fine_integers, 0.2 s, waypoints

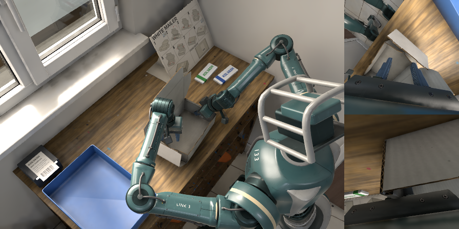R 481 -130 28, 56 6 -82, -12 99 -1, 10. L 436 118 154, -4 -10 -99, 83 55 -9, 51. Base. Camera 16 599 1185, 38 -45 -81, -76 -65 0
48077,-12968,2768,-1546,25329,385,984,43630,11842,15390,14740,27584,-1760,5054,0,0,0

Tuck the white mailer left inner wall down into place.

48184,-13113,2298,-1504,25120,266,906,43559,12390,16083,12357,28623,-2429,5054,-11,5,1
